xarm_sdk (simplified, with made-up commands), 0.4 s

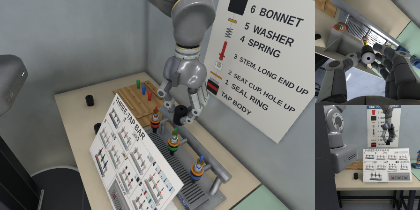R 666 -197 330, 5 -3 -100, 72 -69 6, 37, tips 0 -29 176, 30 23 177, 0 31 178, -30 23 177. Camera 473 -584 703, 22 73 -65, 97 -24 6
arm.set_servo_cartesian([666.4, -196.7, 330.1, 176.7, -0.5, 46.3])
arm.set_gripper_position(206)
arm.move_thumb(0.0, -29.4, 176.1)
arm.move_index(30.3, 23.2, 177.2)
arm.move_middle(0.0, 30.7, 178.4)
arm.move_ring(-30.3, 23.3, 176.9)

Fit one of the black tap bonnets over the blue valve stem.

arm.set_servo_cartesian([698.1, -286.8, 320.3, 175.4, 0.1, 61.7])
arm.set_gripper_position(123)
arm.move_thumb(0.0, -23.9, 174.7)
arm.move_index(30.3, 23.0, 177.1)
arm.move_middle(0.0, 21.2, 175.9)
arm.move_ring(-30.3, 24.3, 176.9)
